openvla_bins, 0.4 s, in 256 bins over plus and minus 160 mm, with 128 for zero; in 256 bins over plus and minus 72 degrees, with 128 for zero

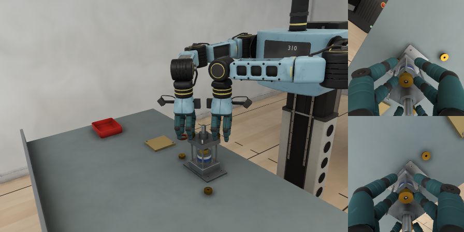R 42 58 897, 7 92 37, 24 -38 89, 25, tips 19 -21 131, 19 20 131, -19 21 131, -19 -21 131. L 160 61 868, 6 93 37, -31 37 -88, 26, tips 18 21 131, 19 -21 131, -19 -20 130, -19 21 130. Base. Camera 530, -6 -93 -37

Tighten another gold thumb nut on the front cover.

132 131 119 123 56 100 56 128 129 128 128 126 128 128 126 128 128 131 128 126 124 137 123 61 101 56 128 126 128 128 130 128 128 128 129 128 127 129 128 128 128
